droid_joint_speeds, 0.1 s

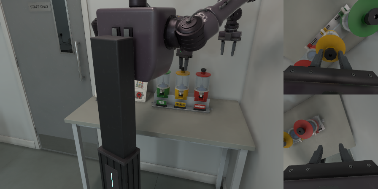R joints 129 30 -132 81 -77 36 132, 562 -251 1259, -1 0 -100, 0 -100 0, 45. L joints 107 3 -116 69 -72 25 -52, 552 6 1139, -1 0 -100, 48 88 -1, 42. Torso joints 912. Base. Camera -624 -512 1491, 74 54 -39, 59 -81 -2

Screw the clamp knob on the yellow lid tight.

[0.00, -0.01, 0.00, -0.01, 0.00, 0.01, 0.00, 0.59, -0.02, 0.01, 0.02, -0.03, -0.02, -0.01, 2.09, 0.62, -0.001, 0.000, 0.000, 0.00]
